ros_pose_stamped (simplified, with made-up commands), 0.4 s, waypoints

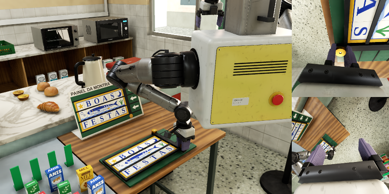R 507 -60 544, 21 0 -98, 0 -100 0, 94. L 232 119 41, 0 0 -100, 93 37 0, 25. Base. Camera -724 388 697, 92 -10 -39, -12 -99 -2
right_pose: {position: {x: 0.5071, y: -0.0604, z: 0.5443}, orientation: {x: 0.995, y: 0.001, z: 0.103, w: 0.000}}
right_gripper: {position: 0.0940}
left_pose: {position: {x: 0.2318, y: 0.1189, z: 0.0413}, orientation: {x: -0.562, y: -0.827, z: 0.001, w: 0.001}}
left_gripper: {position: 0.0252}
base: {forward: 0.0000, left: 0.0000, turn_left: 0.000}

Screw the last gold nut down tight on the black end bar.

right_pose: {position: {x: 0.5071, y: -0.0597, z: 0.5440}, orientation: {x: 0.995, y: 0.001, z: 0.103, w: 0.000}}
left_pose: {position: {x: 0.2317, y: 0.1203, z: 0.0413}, orientation: {x: -0.202, y: -0.979, z: -0.001, w: 0.001}}
left_gripper: {position: 0.0402}
base: {forward: 0.0000, left: -0.0001, turn_left: 0.000}
